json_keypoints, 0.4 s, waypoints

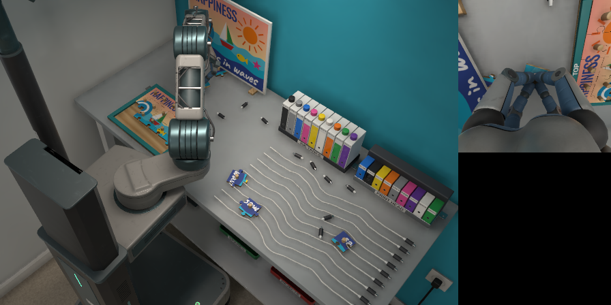R 586 191 70, 1 0 -100, -53 85 0, 6, tips 0 -12 157, 13 0 157, 0 13 157, -12 0 157. Base. Camera -429 -682 1270, 51 37 -77, 60 -80 1
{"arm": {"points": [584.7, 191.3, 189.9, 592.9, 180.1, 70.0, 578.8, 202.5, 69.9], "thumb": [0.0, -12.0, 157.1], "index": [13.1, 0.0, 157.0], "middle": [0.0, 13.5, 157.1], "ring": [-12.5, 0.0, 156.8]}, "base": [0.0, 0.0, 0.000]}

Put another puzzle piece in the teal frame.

{"arm": {"points": [532.4, 223.7, 189.6, 532.5, 213.8, 69.6, 533.9, 233.7, 69.6], "thumb": [0.0, -2.2, 152.2], "index": [-1.8, 0.0, 149.1], "middle": [0.0, -1.4, 149.1], "ring": [1.3, 0.0, 148.9]}, "base": [0.1, 0.0, 0.000]}
